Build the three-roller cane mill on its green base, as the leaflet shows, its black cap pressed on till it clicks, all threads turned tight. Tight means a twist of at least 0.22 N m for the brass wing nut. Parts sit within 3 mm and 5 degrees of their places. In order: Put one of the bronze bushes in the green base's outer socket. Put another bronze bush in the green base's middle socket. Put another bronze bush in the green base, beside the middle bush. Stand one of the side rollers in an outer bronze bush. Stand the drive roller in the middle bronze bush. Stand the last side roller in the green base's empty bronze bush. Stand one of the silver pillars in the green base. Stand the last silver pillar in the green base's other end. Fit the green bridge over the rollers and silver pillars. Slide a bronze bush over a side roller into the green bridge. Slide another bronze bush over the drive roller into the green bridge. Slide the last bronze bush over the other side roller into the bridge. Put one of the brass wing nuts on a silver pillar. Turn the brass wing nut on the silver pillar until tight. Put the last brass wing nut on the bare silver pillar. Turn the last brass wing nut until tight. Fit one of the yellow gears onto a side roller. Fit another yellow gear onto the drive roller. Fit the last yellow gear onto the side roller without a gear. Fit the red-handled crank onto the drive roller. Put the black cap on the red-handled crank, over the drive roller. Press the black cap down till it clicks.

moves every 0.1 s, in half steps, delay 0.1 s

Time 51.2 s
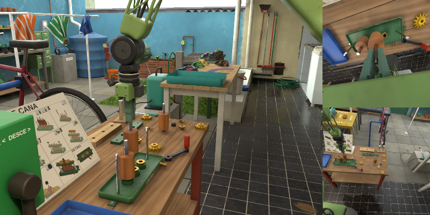C517 R476585471500600500533500594011e528421457

R502514496
R502504499
R500498500
hold
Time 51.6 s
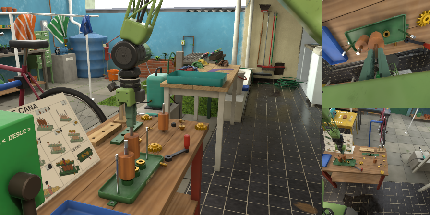C517 R476588470500600500533500594011e527422457

hold
hold
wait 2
R505508497499500503500
R509520492
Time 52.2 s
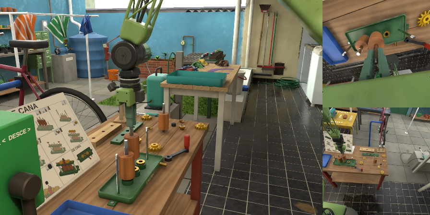C517 R476588470500600500533500594011e526422457

R511526491
R507524493
R505522497
R502520499
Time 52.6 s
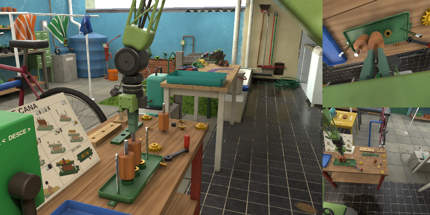C517 R478594469499600500533500594011e523426457

R500520500
R500518500
R500510500
hold
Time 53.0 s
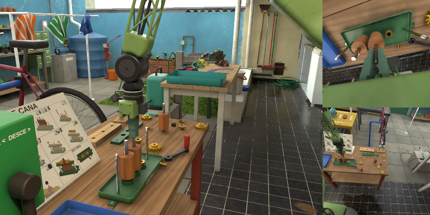C517 R478599469499600500533500594011e521428458

hold
R500500500501500502510
R500500500501500502507
hold
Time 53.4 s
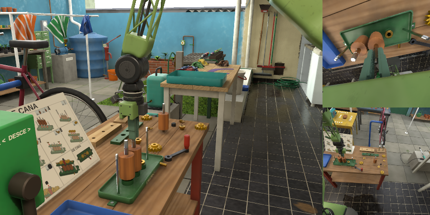C517 R478599469499600500533500594017e521428458

hold
R500492500
R500476500
R500452500
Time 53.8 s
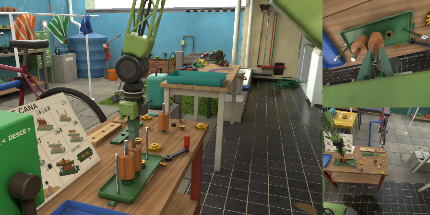C517 R478597469499600500533500594018e522427457

R501424502
R504412509
R508422526500502500500
R510450548499508498511
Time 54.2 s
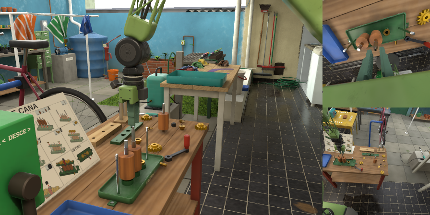C517 R479581470498600500534500594018e534415456

R517474573499514498500
R522492591500516500500
R523502600500516500500
R525508603500518500500
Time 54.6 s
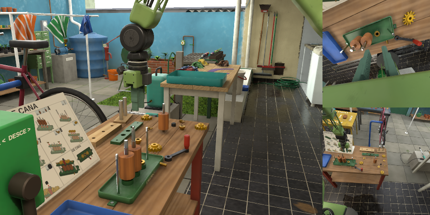C517 R482576487499600500543501590029e539414468

R526510605500518500500
R526508605500518500500
R523508604502518499500
R523510604502518499500
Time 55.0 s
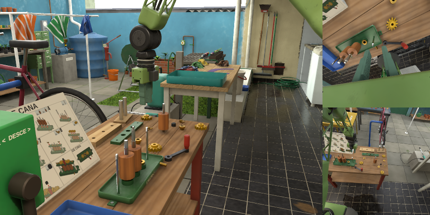C517 R488578509499600499555501584029e542417483

R525510606500516500500
R526508605500516500500
R526508605502518499500
R525508603502518499500
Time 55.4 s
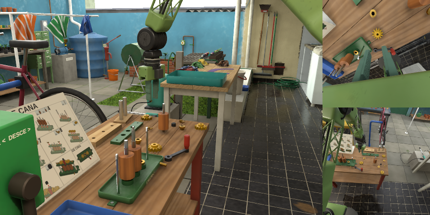C517 R493580532499600499565501576029e546421497

R525508606500518500500
R526508605500518500500
R525510603502518499500
R523512600502516499500
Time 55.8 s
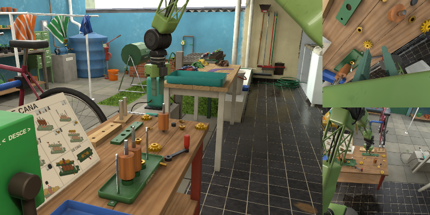C517 R499582555500600499575501566029e551427511

R522514595500516500500
R520526581500514500500
R514542558503510501500
R508546531
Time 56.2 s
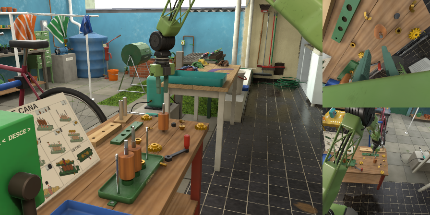C517 R503587574500600499582500558029e553435523

R503538515
R501524504500500500500
hold
R501502497
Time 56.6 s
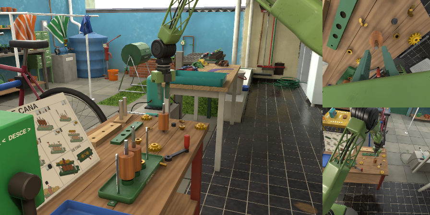C517 R503594577500600500582500557029e552439526

hold
hold
hold
R500510500500504500500
